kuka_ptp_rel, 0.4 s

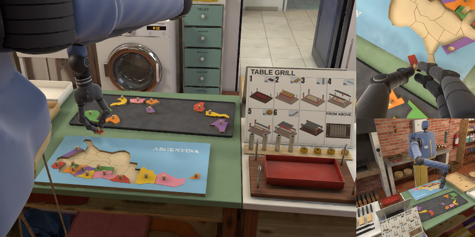R joints 81 27 -109 101 -78 -10 54, 665 -137 877, -7 -15 -99, -35 93 -11, 1, tips 0 -14 177, 15 13 179, -15 8 177. Torso joints 874. Base. Camera -636 -547 1670, 86 5 -50, 5 -100 -2

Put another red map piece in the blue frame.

PTP_REL {A1 3.71, A2 -4.99, A3 -6.60, A4 1.13, A5 4.51, A6 2.18, A7 16.43}
GRIP(0.0)
SET_torso({t1 -1.1})
